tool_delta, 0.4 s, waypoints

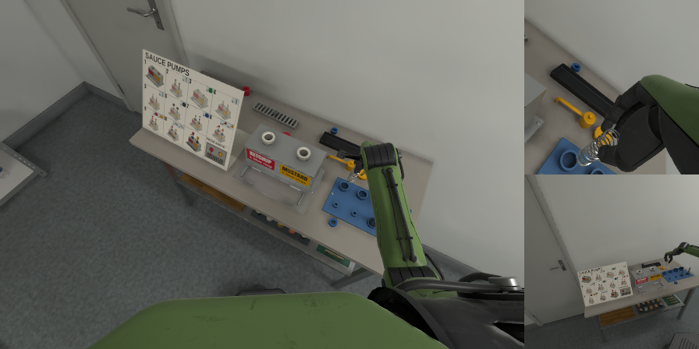R 308 685 427, 2 100 0, 44 -1 90, 17, tips 15 31 124, 24 62 125, 6 64 125, -10 43 56. Base. Camera 865, 0 87 50, 100 0 0

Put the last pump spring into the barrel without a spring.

R583493451500499474486t502521493i498492497m500488495r500500500 B500500500
